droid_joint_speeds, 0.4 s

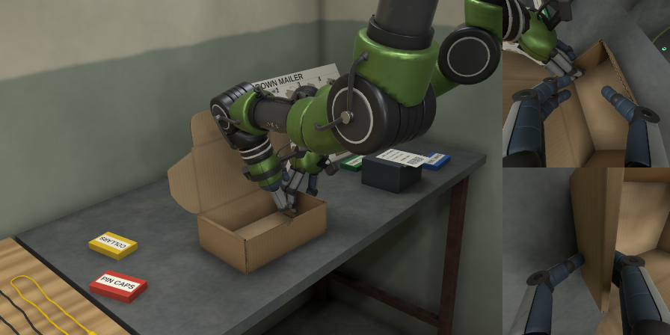R joints -11 7 67 -17 -79 -63, 497 -125 31, 13 37 -92, 16 91 39, 4, tips 0 -10 142, 12 11 144, -12 11 144. L joints -19 7 78 16 -98 -37, 461 -29 118, 12 -67 -73, -61 53 -59, 45, tips 0 31 145, 12 -30 147, -12 -30 147. Torso joints 797. Base. Camera -101 785 575, 57 -73 -38, -80 -60 -5

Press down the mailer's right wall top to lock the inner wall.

[0.00, 0.00, 0.00, 0.00, 0.00, 0.00, 1.00, 0.000, 0.000, 0.000, 0.000, 0.000, 0.000, 0.000, 0.000, 0.000, 0.12, -0.12, -0.07, 0.85, -0.08, 0.71, 0.65, 0.000, 0.000, 0.000, 0.000, 0.000, 0.000, 0.000, 0.000, 0.000, 0.000, 0.000, 0.000, 0.000]
